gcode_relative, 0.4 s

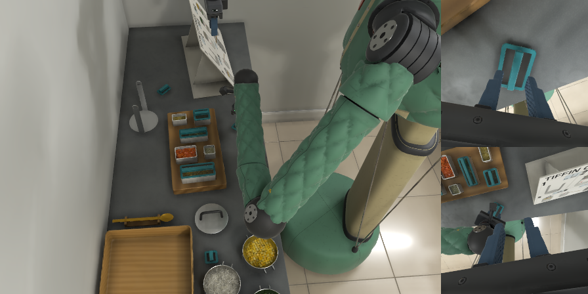R 601 -26 1201, 0 0 -100, 37 -93 0, 30. L 469 50 852, 0 0 -100, -36 -93 0, 34. Base. Camera 317 1024 2017, 14 -57 -81, -97 -24 -1

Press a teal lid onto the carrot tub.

T2 G91 G1 X0.8 Y0.1 Z-8.1
